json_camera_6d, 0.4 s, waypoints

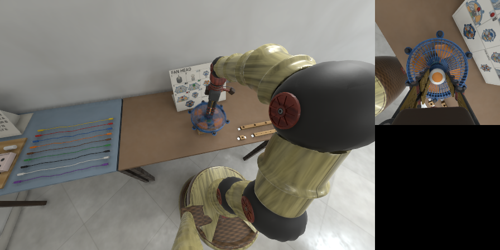R 137 -94 752, 0 51 86, 20 -84 50, 45. Base. Camera 792, 0 -52 -86
{"arm": {"position": [0.137, -0.094, 0.752], "rotation": [-0.981, -0.169, 0.100, 0.196, -0.841, 0.505], "gripper": 0.045}, "base": [0.000, 0.000, 0.000]}

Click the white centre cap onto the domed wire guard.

{"arm": {"position": [0.137, -0.094, 0.752], "rotation": [-0.980, -0.170, 0.099, 0.197, -0.842, 0.503], "gripper": 0.060}, "base": [0.000, 0.000, 0.000]}
